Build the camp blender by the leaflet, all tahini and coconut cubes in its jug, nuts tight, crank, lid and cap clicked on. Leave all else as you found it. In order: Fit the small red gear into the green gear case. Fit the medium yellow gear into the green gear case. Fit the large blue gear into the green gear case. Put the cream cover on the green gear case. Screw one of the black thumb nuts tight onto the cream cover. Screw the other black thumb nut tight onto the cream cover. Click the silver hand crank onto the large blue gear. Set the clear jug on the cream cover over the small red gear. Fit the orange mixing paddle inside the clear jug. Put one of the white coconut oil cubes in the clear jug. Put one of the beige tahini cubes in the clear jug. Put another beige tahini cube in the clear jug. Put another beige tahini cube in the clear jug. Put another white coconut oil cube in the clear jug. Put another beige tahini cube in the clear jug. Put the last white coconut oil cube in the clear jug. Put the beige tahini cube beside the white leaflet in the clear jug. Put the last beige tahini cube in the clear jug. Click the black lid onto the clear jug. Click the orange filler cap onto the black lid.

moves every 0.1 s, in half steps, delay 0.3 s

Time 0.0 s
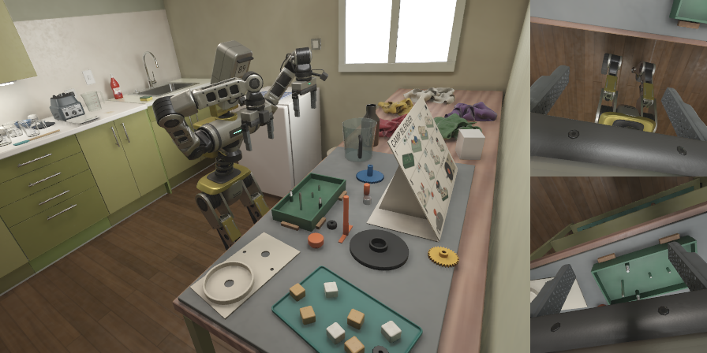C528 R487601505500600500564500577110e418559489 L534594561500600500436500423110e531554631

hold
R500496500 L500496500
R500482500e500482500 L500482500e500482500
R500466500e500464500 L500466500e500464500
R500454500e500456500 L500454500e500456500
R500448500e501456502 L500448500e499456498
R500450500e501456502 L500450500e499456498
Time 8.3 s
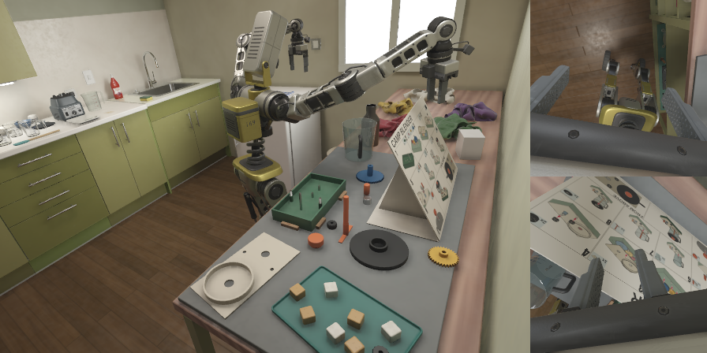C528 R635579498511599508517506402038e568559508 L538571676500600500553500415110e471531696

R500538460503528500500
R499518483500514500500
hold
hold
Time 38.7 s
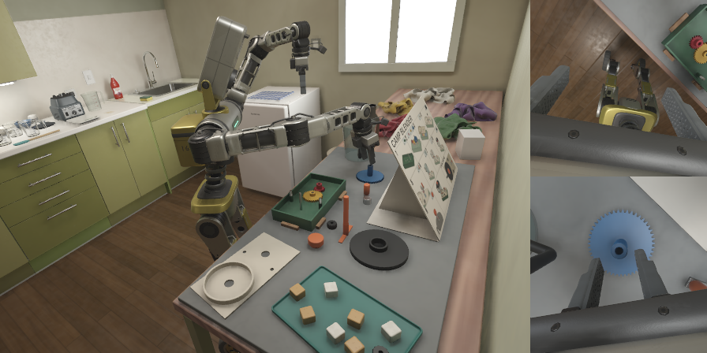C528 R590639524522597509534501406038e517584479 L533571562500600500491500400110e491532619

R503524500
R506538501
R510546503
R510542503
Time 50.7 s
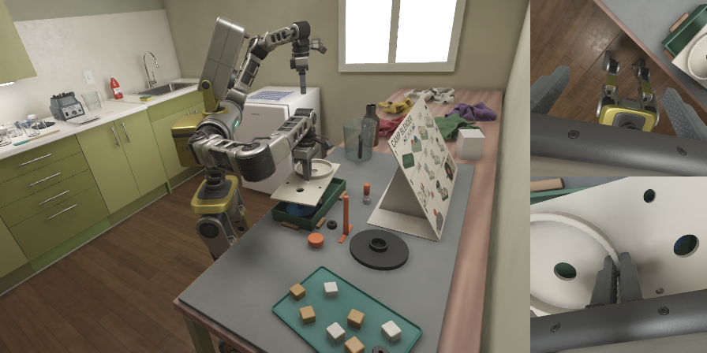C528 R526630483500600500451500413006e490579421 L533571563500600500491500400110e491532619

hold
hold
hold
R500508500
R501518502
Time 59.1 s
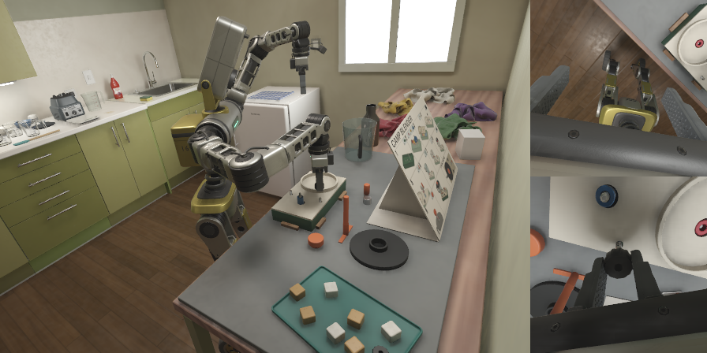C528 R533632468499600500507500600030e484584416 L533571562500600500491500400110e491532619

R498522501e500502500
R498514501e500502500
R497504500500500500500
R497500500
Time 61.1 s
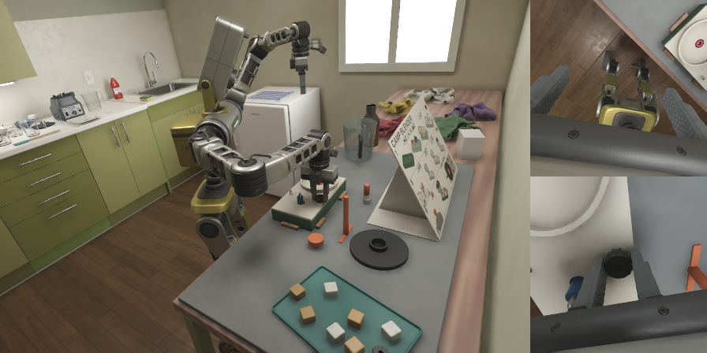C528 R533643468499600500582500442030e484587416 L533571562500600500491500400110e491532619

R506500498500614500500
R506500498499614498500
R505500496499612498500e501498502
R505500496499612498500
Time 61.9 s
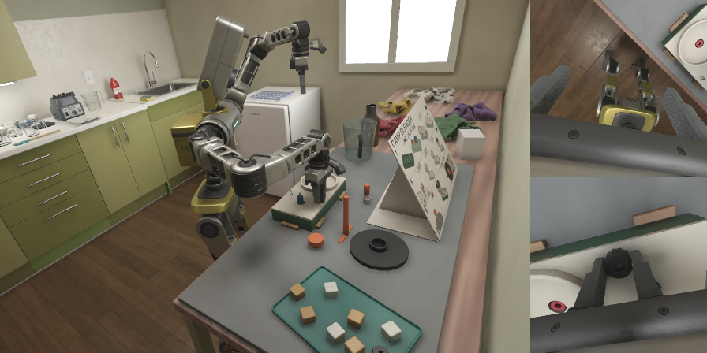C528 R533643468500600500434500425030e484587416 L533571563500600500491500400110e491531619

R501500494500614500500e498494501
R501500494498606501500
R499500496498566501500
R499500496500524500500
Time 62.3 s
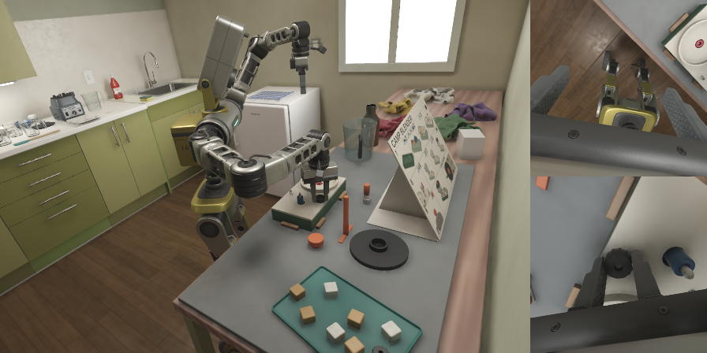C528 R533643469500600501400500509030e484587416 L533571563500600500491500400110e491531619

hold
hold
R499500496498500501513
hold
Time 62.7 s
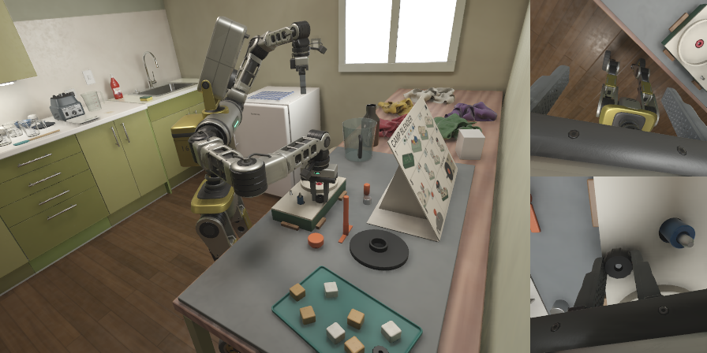C528 R534643468500600500407500538030e484587416 L533571563500600500491500400110e491532619

hold
hold
R501500502500474500500
R501500502500428500500
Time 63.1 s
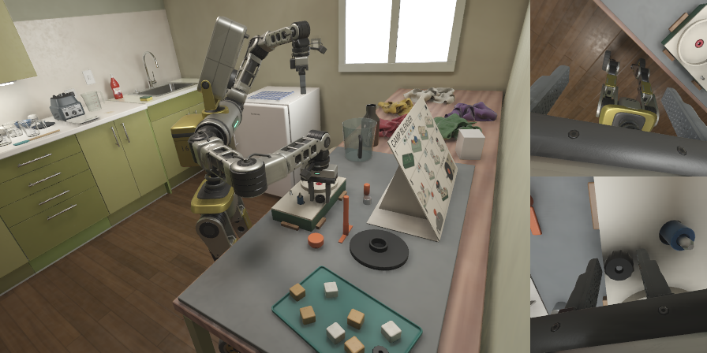C528 R533644468500600500408500538043e484587416 L533571562500600500491500400110e491532619

R501500502500394500500
R501500502500384500500
R500500500500384500500
R500500500500382500500e500496500
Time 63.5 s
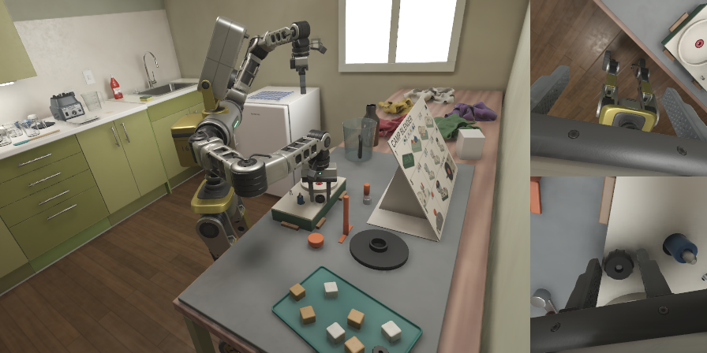C528 R534643468500600500400500504043e484587416 L533571562500600500491500400110e491532619

R500500500500382500500
R500500500500382500500
R500500500500384500500
R500500500500384500500
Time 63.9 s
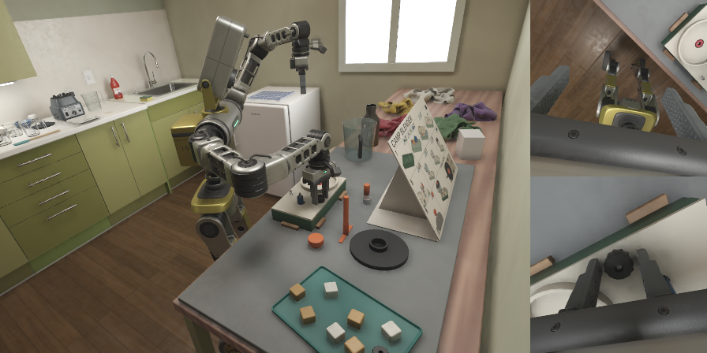C528 R534643468500600500433500426043e484587416 L533571562500600500491500400110e491531619

R500500500500382500500e500496500 Le500502500
R500500500500382500500
R500500500500384500500
R500500500500384500500
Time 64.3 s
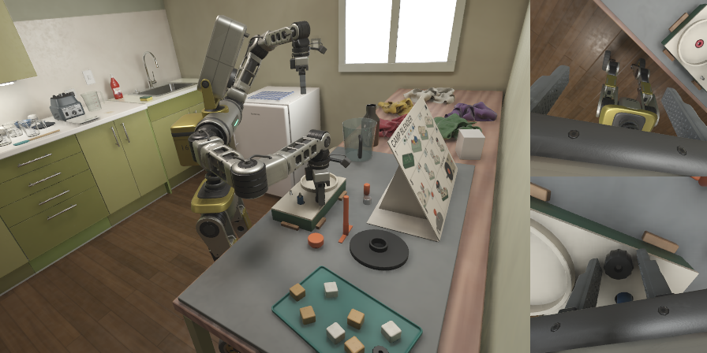C528 R534644468500600500513500401043e484588416 L533571562500600500491500400110e491531619

R500500500500382500500
R500500500500382500500e498496501
R500500500500384500500
R500500500500384500500
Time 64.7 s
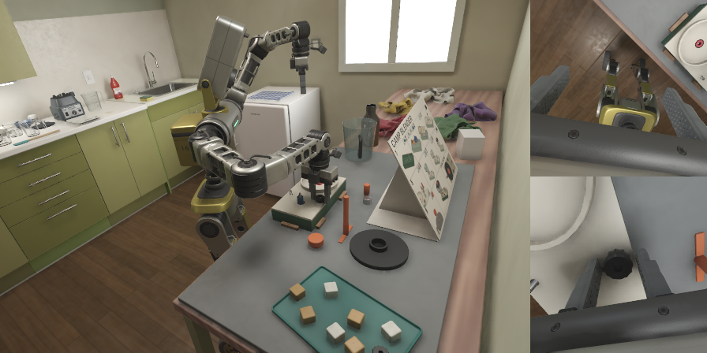C528 R534643468500600500585500447043e484588416 L533571562500600500491500400110e491531619

R500500500500382500500
R500500500500382500500
R500500500500382500500e502498503
R500500500498382501500
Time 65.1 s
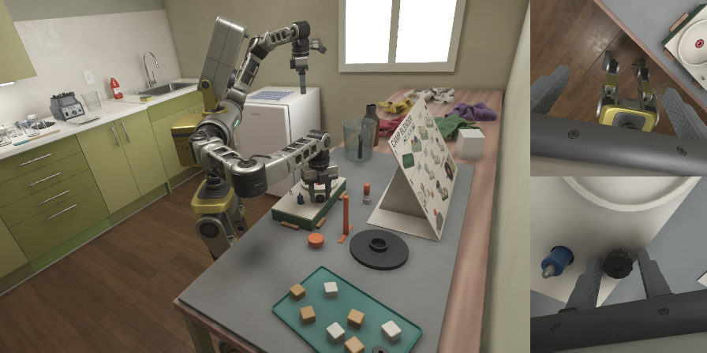C528 R534644468500600500595500531043e484588416 L533571562500600500491500400110e491531619

R500500500500384500500
R500500500500384500500
R499500498500382500500e500496503
R500500500500382500500
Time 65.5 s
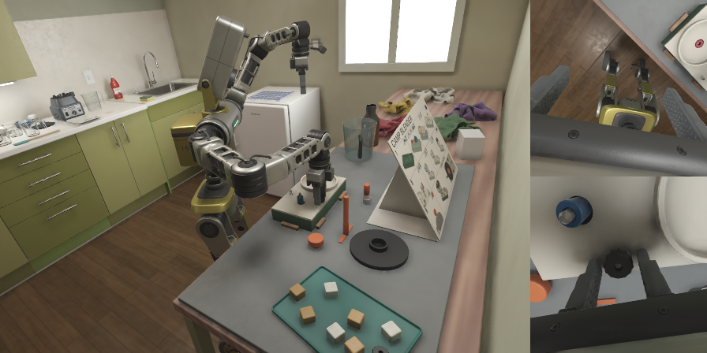C528 R534643468500600500537500593043e484588416 L533571562500600500491500400110e491531619

R500500500500410500500
R500500500500456500500
R500500500500488500460
R500500500500500500460
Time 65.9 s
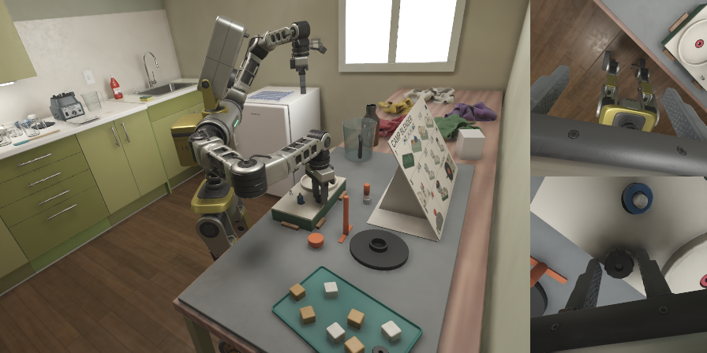C528 R534643468500600500450500586043e484588416 L533571562500600500491500400110e491531619

R502500499500500500469
R502500499500500500500
R502500499500528500500
R502500499500574500500
R502500499500606500500
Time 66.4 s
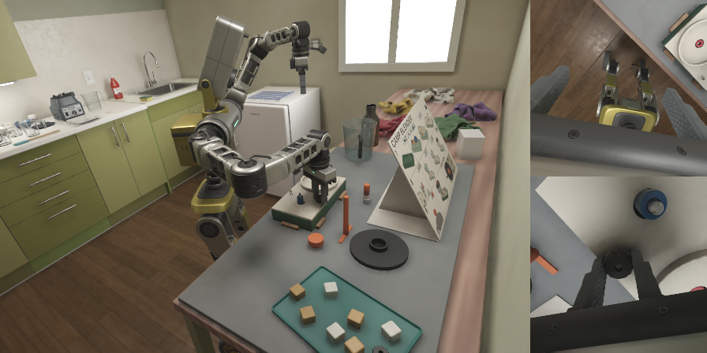C528 R533643468500600500445500583031e484588416 L533571562500600500491500400110e491531619

R502500499500616500500e500494500 Le500502500
R502500499500618500500
R502500499500618500500
R502500499500618500500
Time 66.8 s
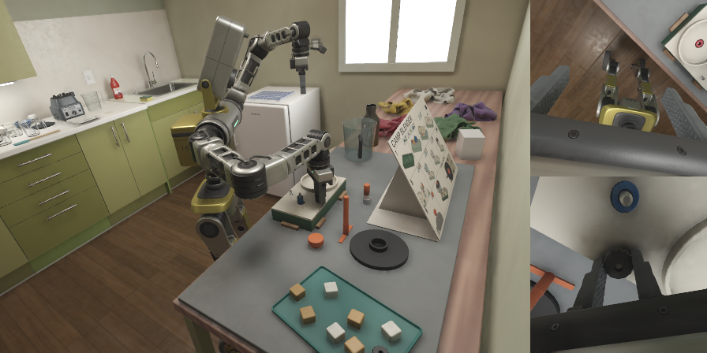C528 R533643468500600500488500599031e484588416 L533571562500600500491500400110e491531619

R502500499500618500500
R502500499500618500500e501496502
R502500499500618500500
R502500499500618500500
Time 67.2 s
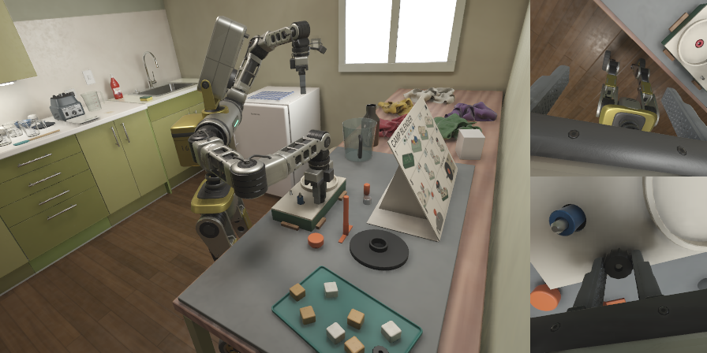C528 R533644468500600500568500573031e484588416 L533571562500600500491500400110e491532619

R502500499500618500500
R502500499500618500500e500496500 Le500502500
R502500499500618500500
R502500499500618500500
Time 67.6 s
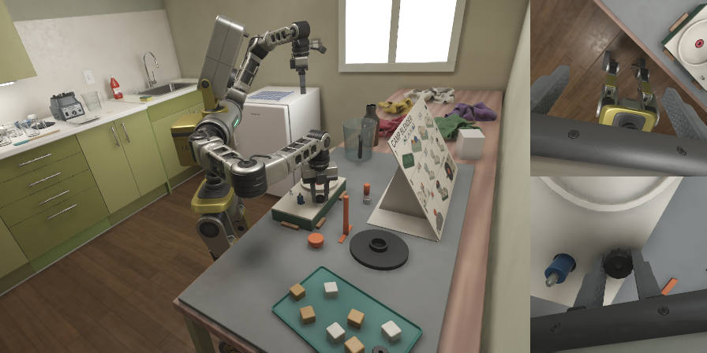C528 R533644468500600500599500484031e484588416 L533571562500600500491500400110e491531619

R502500499500618500500
R502500499500618500500e500496500 Le500502500
R502500499500618500500
R502500499500618500500
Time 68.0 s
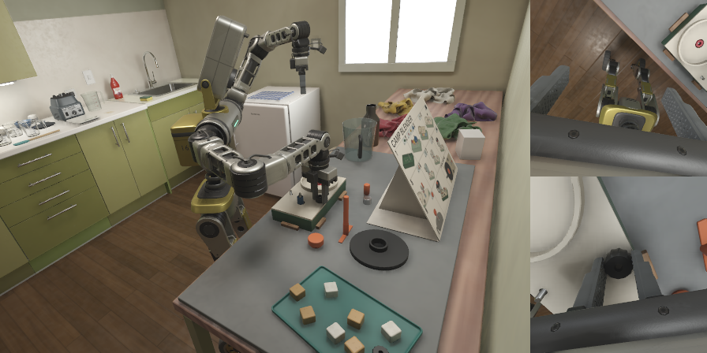C528 R533644468500600500550500414031e484588416 L533571562500600500491500400110e491531619

R502500499500616500500
R502500499500616500500e500498500
R502500499502618499500
R502500499502618499500
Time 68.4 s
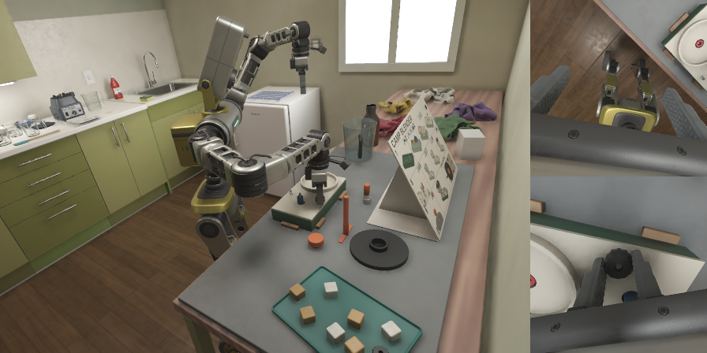C528 R533644468500600500476500403031e484588416 L533571562500600500491500400110e491532619

R502500499500618500500e500496500 Le500502500
R502500499500618500500
R502500499500618500500
R502500499500592500500
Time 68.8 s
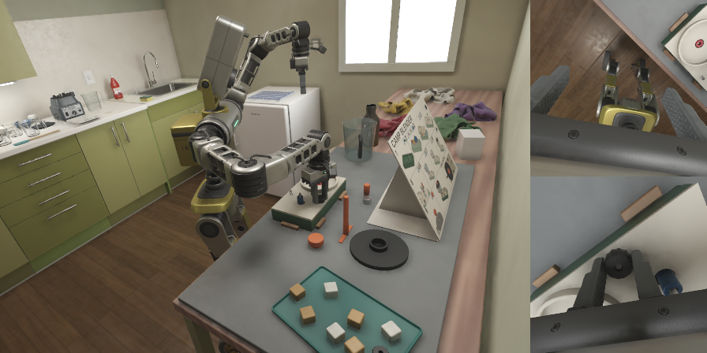C528 R533644468500600500410500456031e484588416 L533571562500600500491500400110e491531619

R502500499499544498500
R502500499500512500500
hold
hold
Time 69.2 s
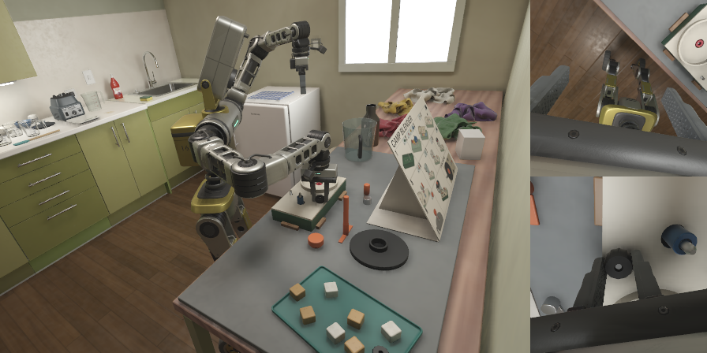C528 R533644468500600500406500534031e484588416 L533571562500600500491500400110e491532619

R502500499500500500512
hold
hold
hold
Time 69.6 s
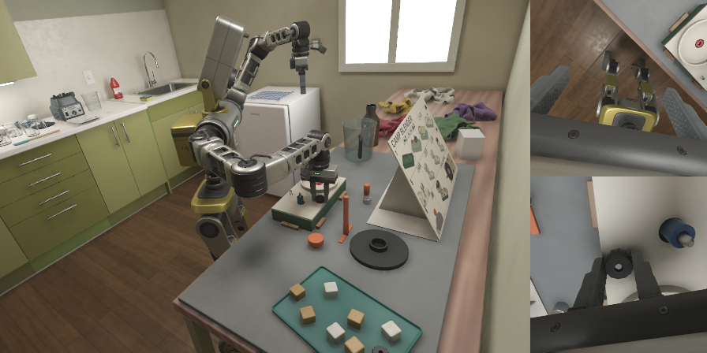C528 R533644468500600500408500539031e484588416 L533571562500600500491500400110e491532619

R498500501500472500500
R500500500500426500500
R500500500500394500500e500496500
R500500500500384500500
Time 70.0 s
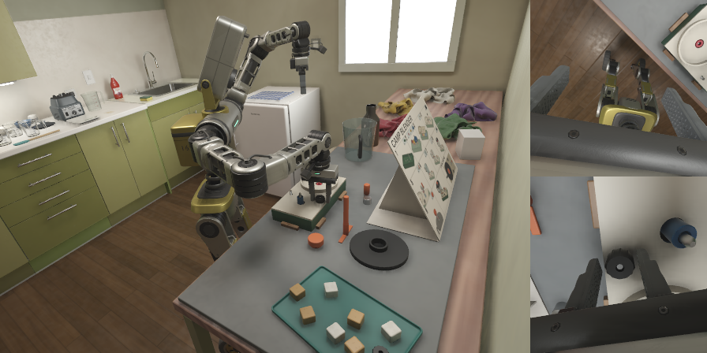C528 R534644468500600500408500539043e484588416 L533571562500600500491500400110e491532619

R500500500500382500500
R500502500500382500500
R500500500502384499500
R500500500502384499500e499496498 Le500502500
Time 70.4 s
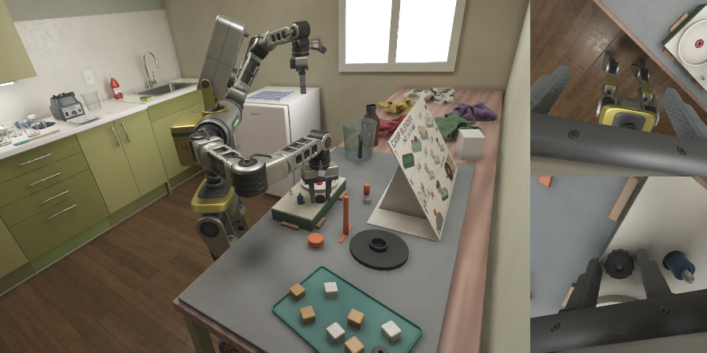C528 R534644468500600500404500472043e484587416 L533571562500600500491500400110e491531620

R500500500500382500500
R500500500500382500500
R500500500500384500500
R500500500500384500500
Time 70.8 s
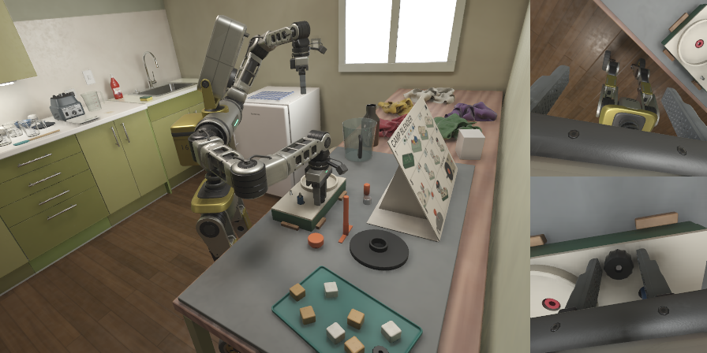C528 R534644468500600500459500409043e484588416 L533571562500600500491500400110e491531620

R500500500500382500500e500496500 Le500502500
R500500500500382500500
R500500500500382500500
R500500500500382500500
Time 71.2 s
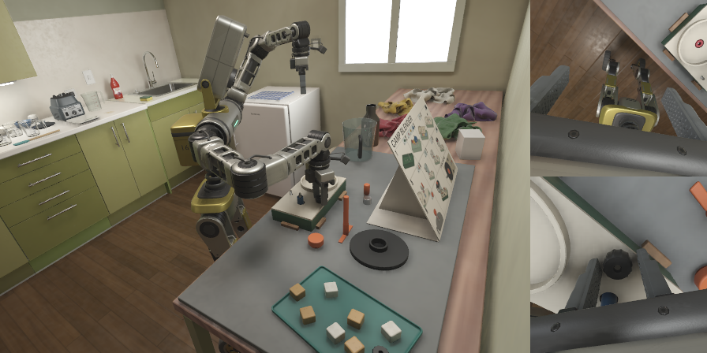C528 R534644468500600500544500410043e484588416 L533571562500600500491500400110e491531619

R500500500500384500500
R500500500500384500500e498496501
R500500500500382500500
R500498500500382500500
